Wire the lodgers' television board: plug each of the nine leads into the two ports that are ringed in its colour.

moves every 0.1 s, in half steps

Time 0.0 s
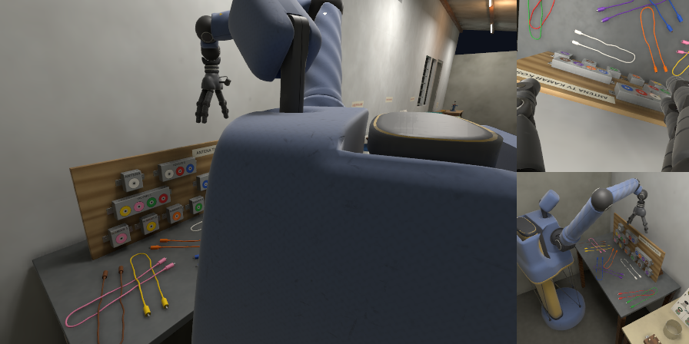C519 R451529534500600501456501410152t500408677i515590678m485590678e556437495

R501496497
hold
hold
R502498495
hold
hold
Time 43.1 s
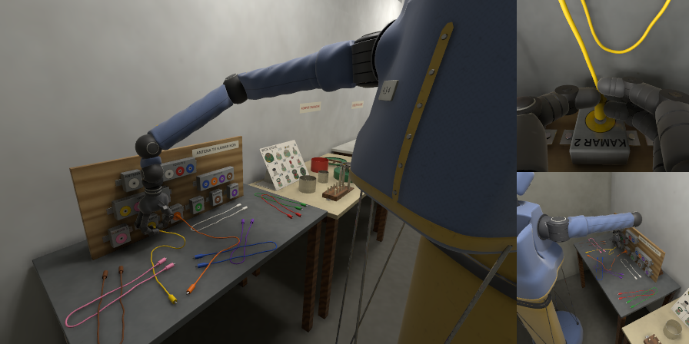C519 R393638479488599510432499427000t500485660i515503660m485512660e479500529

R488496508t500514492i500491494m500488494
R489496510t500516490i500489493m500486493
R488496512t500518488i500487491m500484492
R488496512t500520486i500485490m500483490e491498491
R491496509t500522484i500484488m500481489
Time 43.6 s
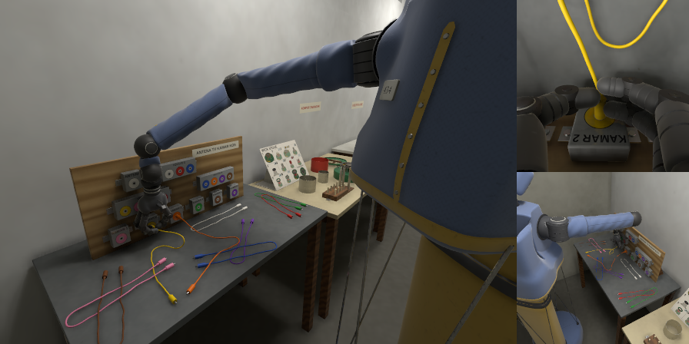C519 R392638480488599510432499427000t500485660i515503660m485512660e478500528

Rt500524482i500482487m500479488
R495496504
R500496500
hold
hold
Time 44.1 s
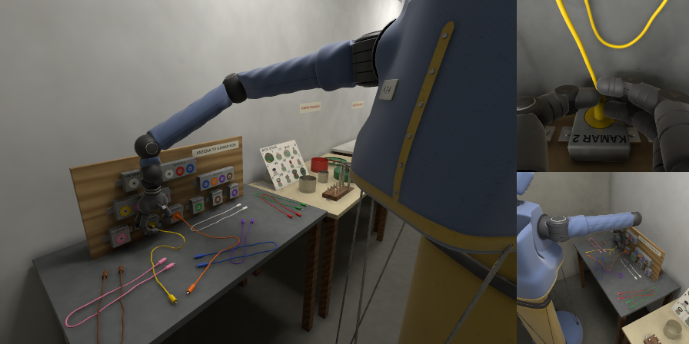C519 R392638480488599511432499427000t500486660i515502660m485512660e478499528

Ri500483488
Rt500517488i500491492m500486492
Rt500503496i500507497m500499497
Rt500493500i500518500m500508500
Rt500491500i500518500m500510500
R500494500t500490501i500515501m500510501
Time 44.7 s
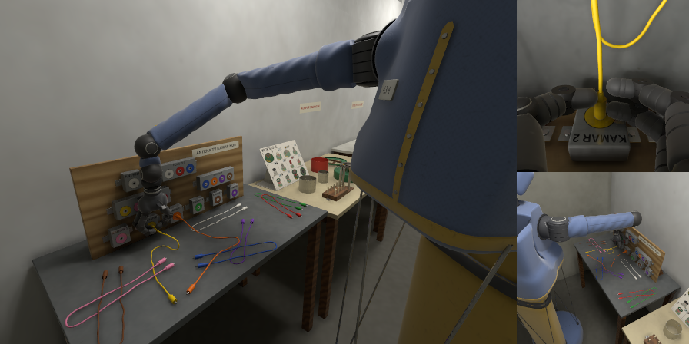C519 R392638480488599510431499427013t500481659i515516659m485517660e478499528

Rt500495500i500506501m500505501
Rt500499499i500501500m500501500
R505492497i500499500
R511478490t500501500
R524464480t500501500
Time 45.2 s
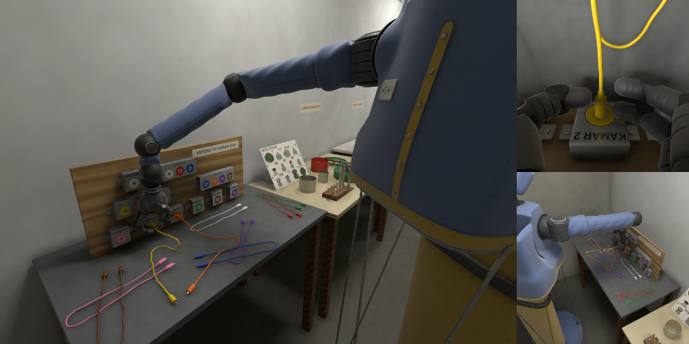C519 R392637480488599510431499427023t500476658i515522660m485522660e478499529

R546464457
R564470437499504498500
R560480430500526496500e486500484
R547490434499550494500e470510463
R528496436498564492500e462518451
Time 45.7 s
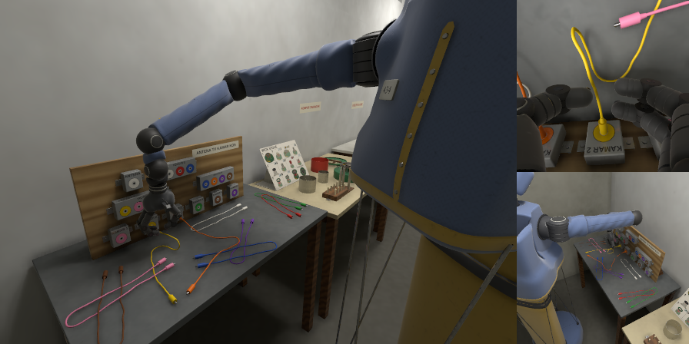C519 R406630465491599512419500441022t500477658i515522660m485522660e477497527

R513496439498570492500e463524449
R504494443498572492500e466522450
R503494446497572493500e470518454
R501496445495572494500e467502453
R499500445495572494500e471504456
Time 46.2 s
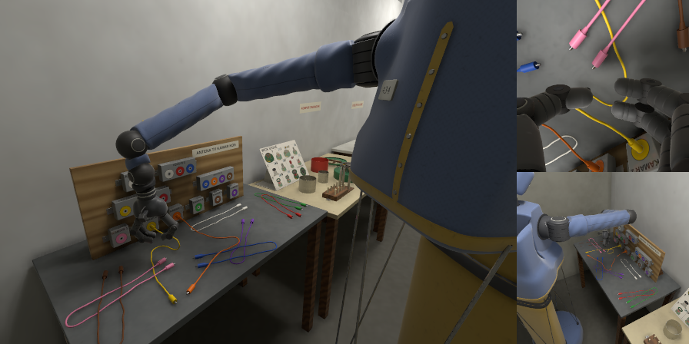C519 R407630450505599509400505504022t500477658i515522660m485522660e468501515

R497512451496568495500e482522466
R500526456495562498500e491540476
R500538471495552498500e500542487
R500544487496538500500
R502542495498520501500
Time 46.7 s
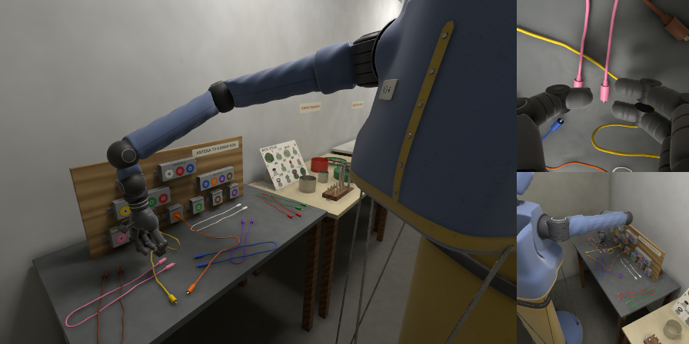C519 R406637440511599501414509551022t500477658i515522660m485522660e466509509

R504534498e506538495
R501518497
hold
hold
hold
